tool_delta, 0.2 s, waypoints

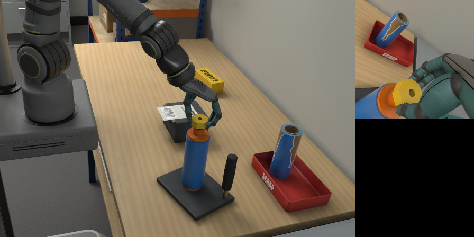R 91 490 768, -1 100 0, 99 1 -13, 31, tips 12 18 104, 19 62 105, 3 61 105. Base. Camera 707, 4 54 84, 100 -8 0

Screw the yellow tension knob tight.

R502500499499501541485t506539482i498479494m501478491 B500500500
